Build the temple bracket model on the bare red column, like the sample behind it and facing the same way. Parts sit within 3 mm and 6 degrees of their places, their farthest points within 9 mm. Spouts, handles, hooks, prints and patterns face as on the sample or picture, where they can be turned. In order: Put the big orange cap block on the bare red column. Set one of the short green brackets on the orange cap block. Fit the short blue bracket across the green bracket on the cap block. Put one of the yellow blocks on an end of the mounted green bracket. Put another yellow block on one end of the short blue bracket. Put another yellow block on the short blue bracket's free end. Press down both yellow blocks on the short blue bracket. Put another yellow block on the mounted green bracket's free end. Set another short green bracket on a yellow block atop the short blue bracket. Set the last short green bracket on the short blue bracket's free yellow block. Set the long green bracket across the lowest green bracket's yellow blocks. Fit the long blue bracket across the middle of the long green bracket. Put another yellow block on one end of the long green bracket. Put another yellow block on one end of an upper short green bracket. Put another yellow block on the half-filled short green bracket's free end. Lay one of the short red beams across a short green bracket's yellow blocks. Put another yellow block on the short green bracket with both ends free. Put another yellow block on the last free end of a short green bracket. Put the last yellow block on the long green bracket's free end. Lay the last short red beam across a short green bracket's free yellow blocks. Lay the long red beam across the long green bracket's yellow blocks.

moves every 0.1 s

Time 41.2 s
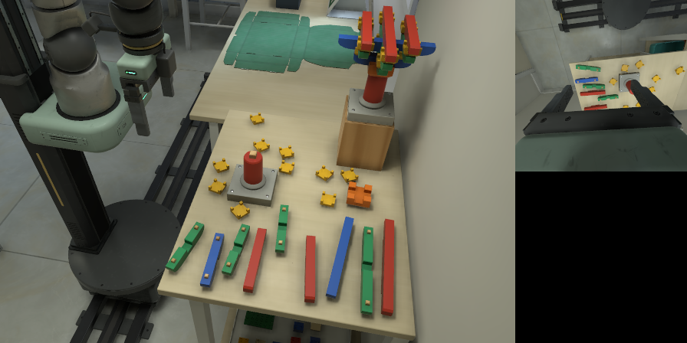C545 R453617399500600500521500598110e396531464

R500500500500500500460
R507504501500500500460
R518510503500500500465
R530517506500500499500
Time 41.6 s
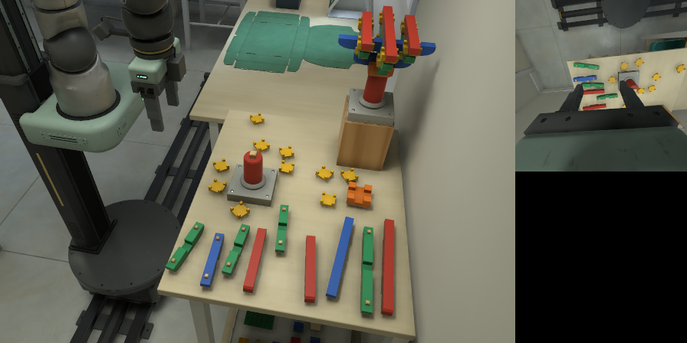C545 R458620400500600500520500598068e398531463

R538522507
R543524508499500498500
R545525508499501497500
R544524508499501496500
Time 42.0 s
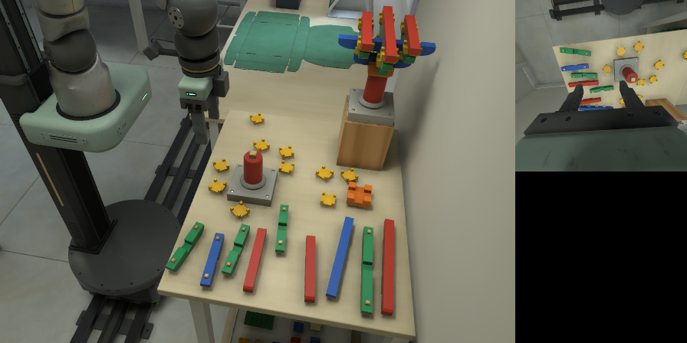C545 R475629403503600499521500598068e409535456

R544524507499500496500
R545524508499500496500
R545525507499501496500
R544524507499501496500
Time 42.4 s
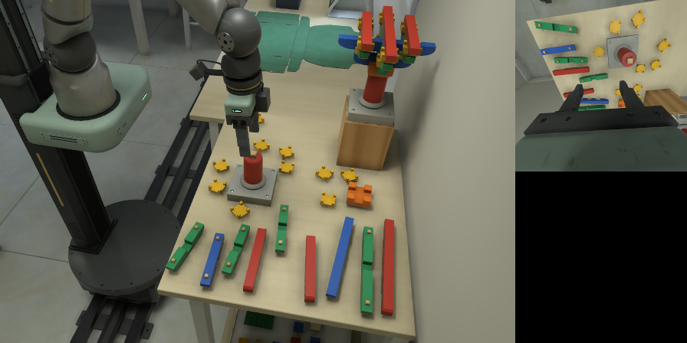C545 R498642407509600498522500597068e422540450

R544523507499501496500
R545524507499501496500
R545525507499500496500
R544525507499500496500
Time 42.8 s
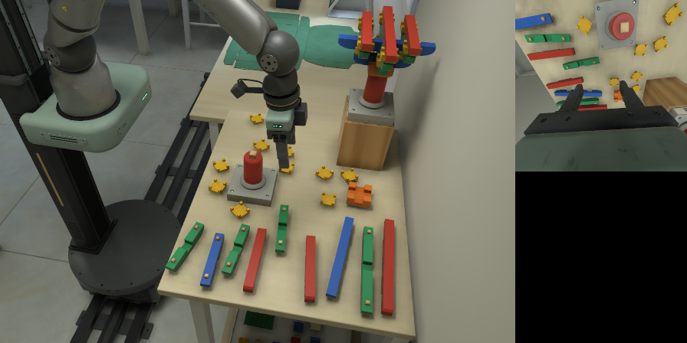C545 R517653410514599496523500597068e436549446

R543525507499501496500
R543526507499501496500
R543527507499500496500
R542528507499500496500
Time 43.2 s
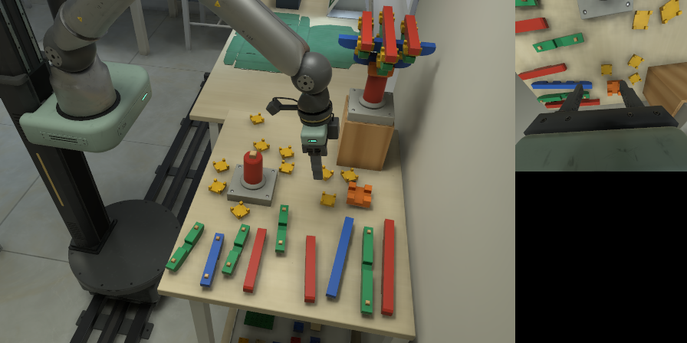C545 R537665413519598495524500597068e450561445

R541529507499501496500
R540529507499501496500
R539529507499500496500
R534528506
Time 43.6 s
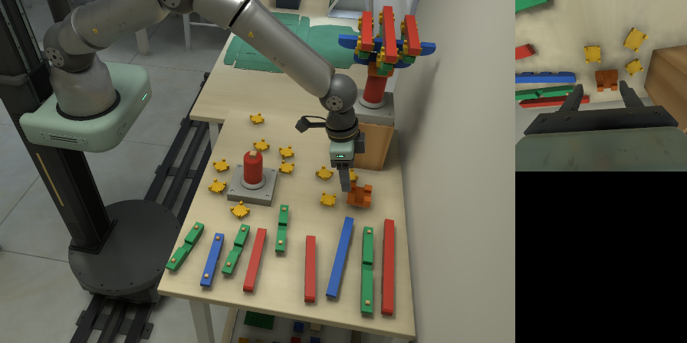C545 R554678417524597494524500597068e463577445

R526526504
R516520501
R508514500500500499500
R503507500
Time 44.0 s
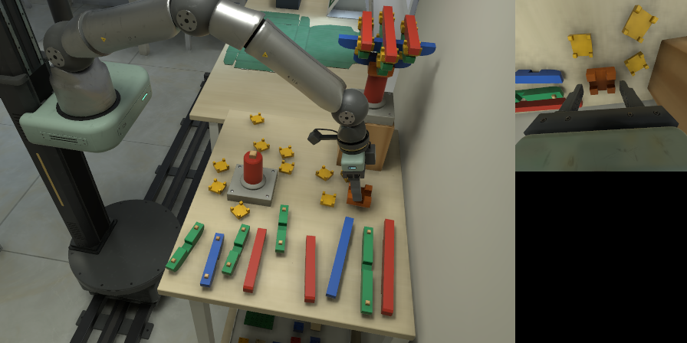C545 R561686418525597494525500597068e469588445

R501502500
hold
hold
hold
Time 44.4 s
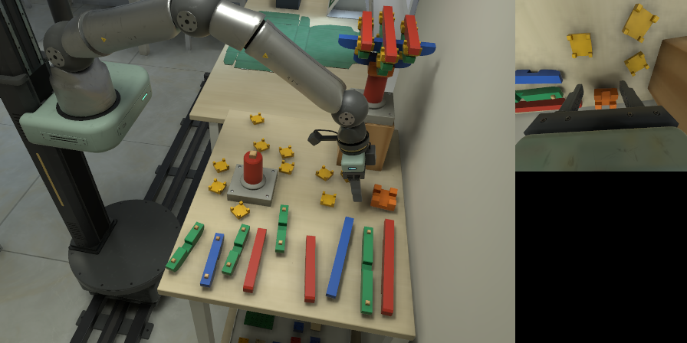C545 R561686418525597494524500597068e469589445

R505498499499501496500
R510496499497502492500
R514494499496502489500
R517494498496502487500
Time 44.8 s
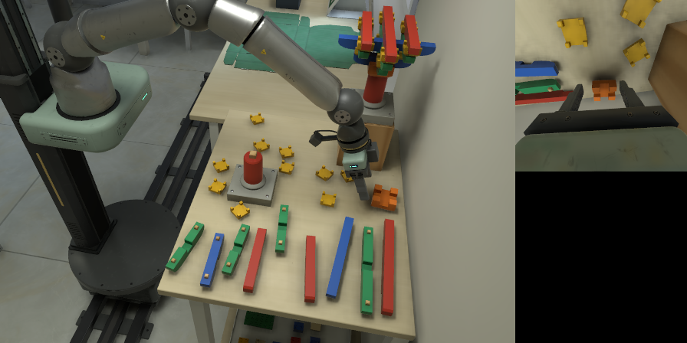C545 R566684417537592489527501596068e468587447

R517497497497502488500
R516501499498502491500
R513504499499502495500
R508506499499501498500
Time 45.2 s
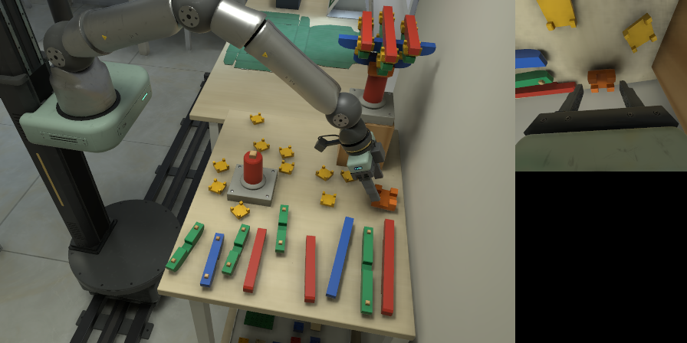C545 R572685416547587485530500595068e469588448

R504504499
hold
hold
hold
R506507498500501499500
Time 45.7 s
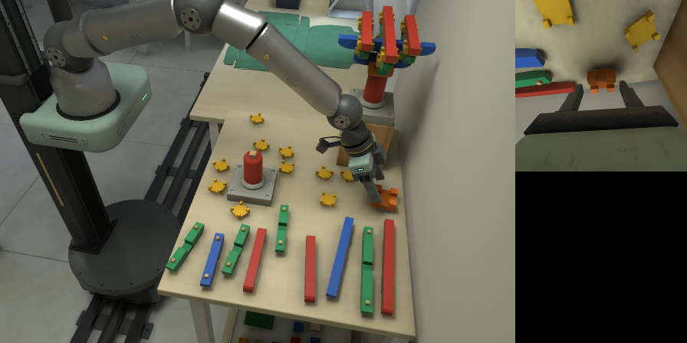C545 R573686416547587485530500595068e470589448

R513514497
R513517497500501500500
R510514497
R507510498
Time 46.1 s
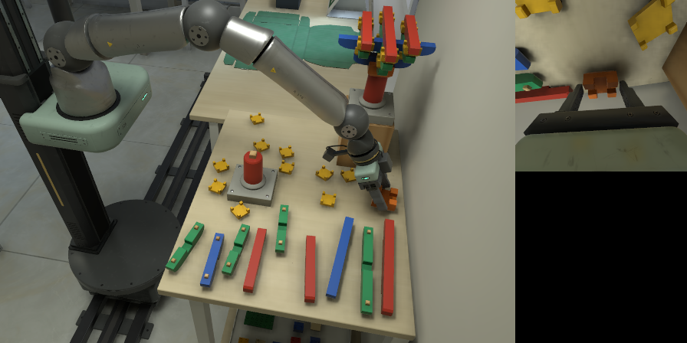C545 R577691415547587484531500595068e474599448

R504507499
R501503500
hold
R500500500
hold
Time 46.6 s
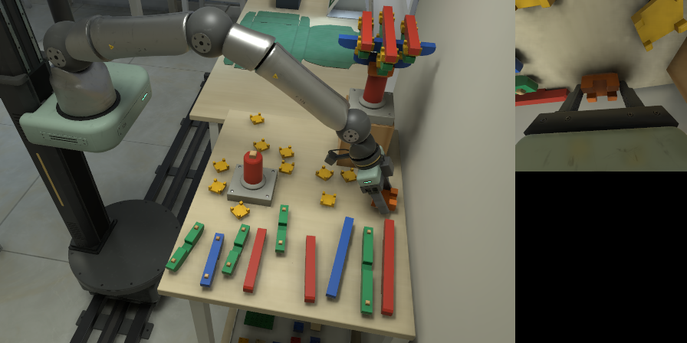C545 R579694415548586484531500595068e474601448

R500500500500500500460
R500500500500500500460
R500500500500500500460
R500500500500500500490
R500500500500500500490
R500500500500500500490
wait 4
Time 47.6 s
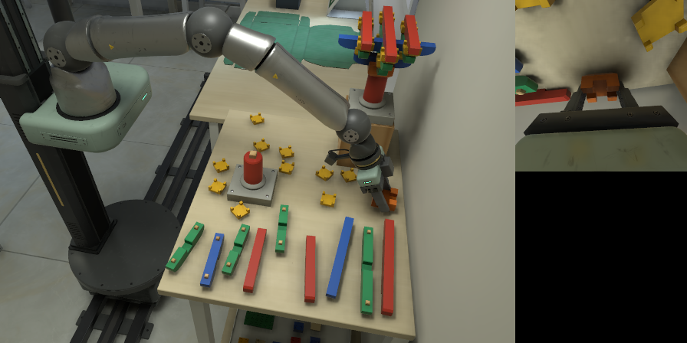C545 R579694415548587484531500595056e474601448

R493488502
R483475504501503501500
R470466504503511503500
R459466504505519505500
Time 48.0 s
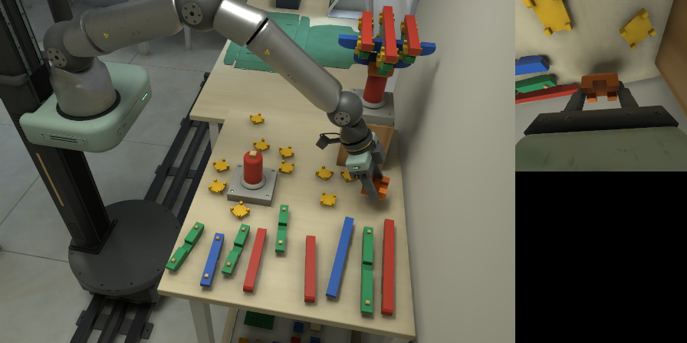C545 R572685416545588483538499592056e470588451

R451465504506525505500
R447466503505530506500
R446469503504532506500
R446470505502532505500
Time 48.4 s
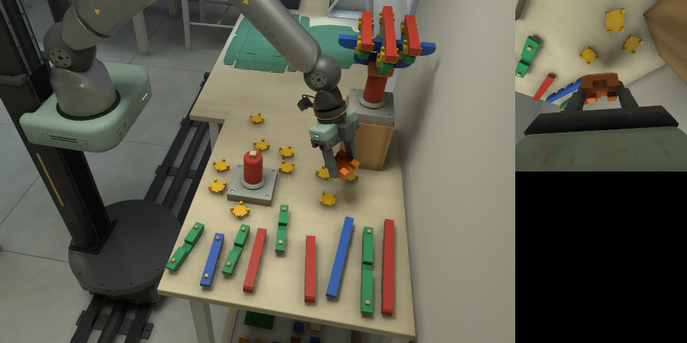C545 R546668418527592472577497563056e462568465

R444471506500532504500
R444472507498532503500
R443474507496533503500
R442476508494533502500
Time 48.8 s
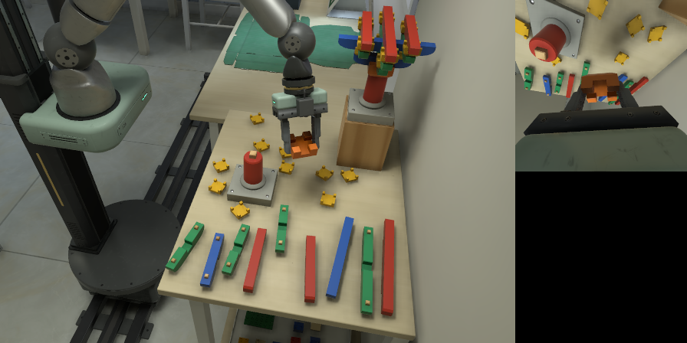C545 R521656421507592461598501519056e452556482

R443482510492531500500
R445489511492527500500
R455501509494519500500
R468512507495512500500
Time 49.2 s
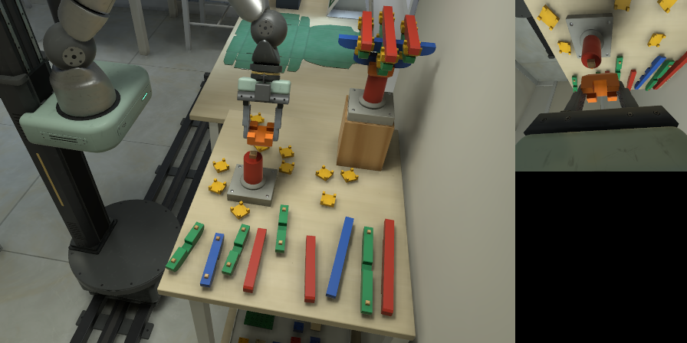C545 R499654425493587452599500485056e444552497

R483515504
R494512502
R498507500500501500500
hold
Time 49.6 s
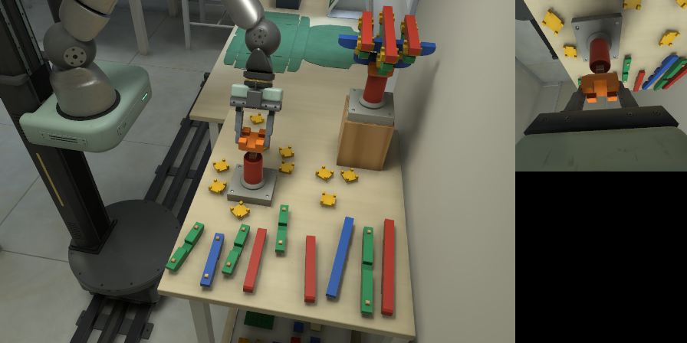C545 R496658426491587451598500481056e445554500

hold
hold
R501508500
R501515501
R501514500
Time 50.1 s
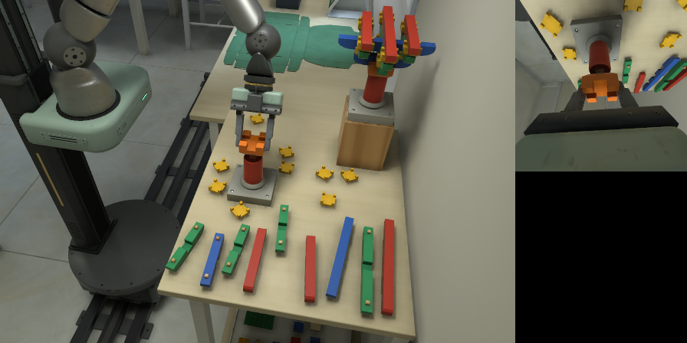C545 R496662426491586451598500481056e447556501

R500509500
R500508500
R500509501
R500511501
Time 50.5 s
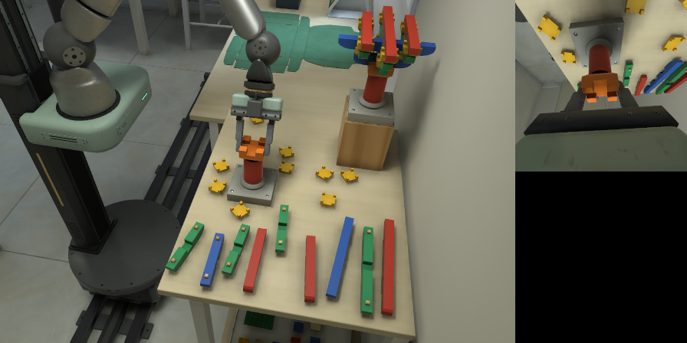C545 R496665426491586450598500481056e449557501

R500510501
R500507501
hold
R501503501
R501501501
hold
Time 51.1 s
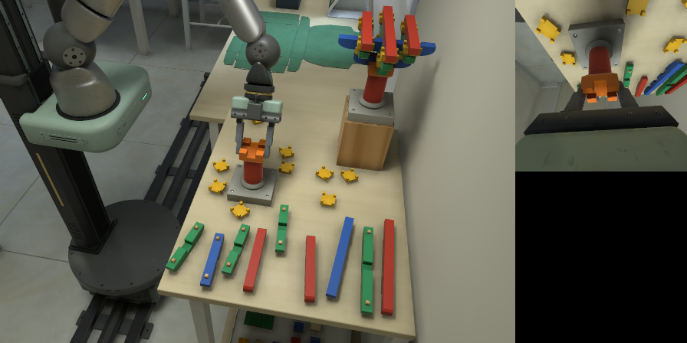C545 R496666426491586450598500481056e450558501

hold
R500500500500500500500
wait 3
R500500500500500500512
hold
hold
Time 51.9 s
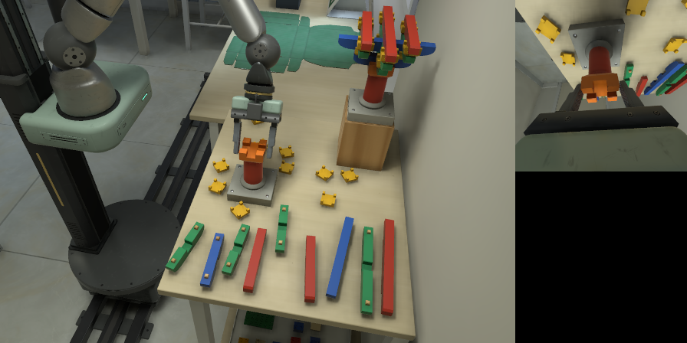C545 R496666426491586450598500481068e450558501

hold
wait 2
R501488501
R501476500501500500500
R502473497
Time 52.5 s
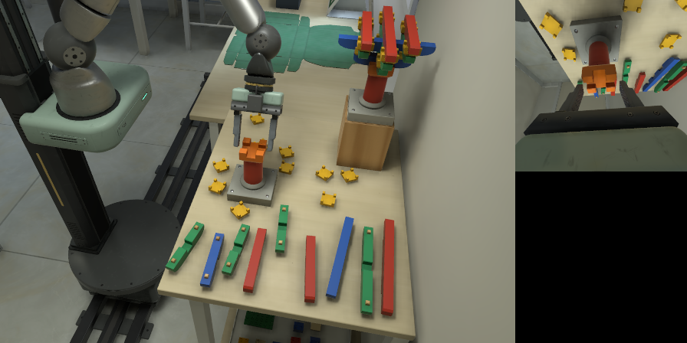C545 R496660425491587451598500481068e447555501

R505477491502500500500
R513486481507499499500
R519497470512499497500
R521511464514498497500
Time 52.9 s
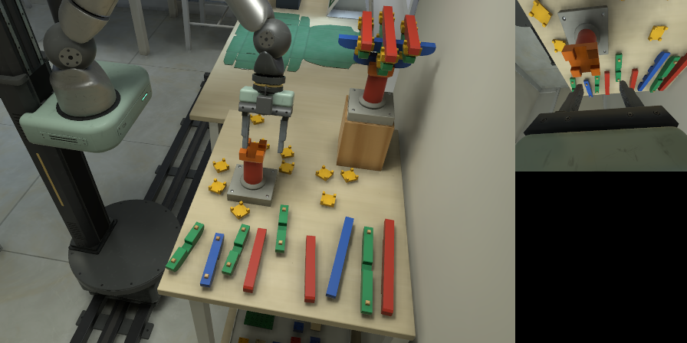C545 R502655417493591460598500482068e447552489

R519522466515498497500
R517532469516498497500
R516537473516498497500
R514540478516498497500
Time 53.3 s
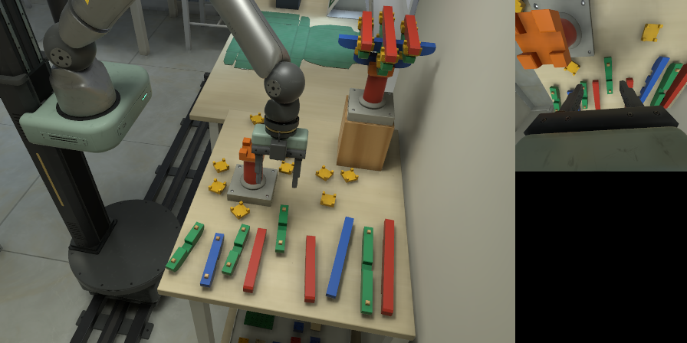C545 R510669402498599485599500485068e455560465

R513541482515498497500
R509537487511498498500
R506531492507499499500
R503521497
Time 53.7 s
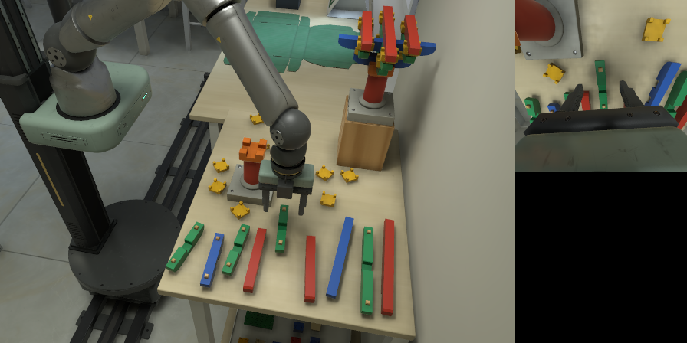C545 R514684397500600500599500487068e461572449

R500514499
hold
R500502500
hold
hold
